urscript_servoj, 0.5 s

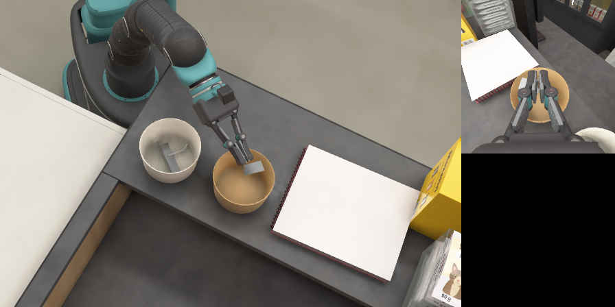R joints -1 21 29 14 65 169, 719 67 1165, 89 24 -40, 26 -97 0, 3. Torso joints 145. Camera 1212 -242 2388, -37 21 -90, 32 94 9
servoj([-0.0258, 0.3661, 0.4992, 0.2379, 1.1364, 2.9474])
rq_move(248)
set_torso([0.145])

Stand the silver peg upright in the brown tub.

servoj([-0.0270, 0.4235, 0.4190, 0.2344, 1.1496, 2.9514])
rq_move(255)
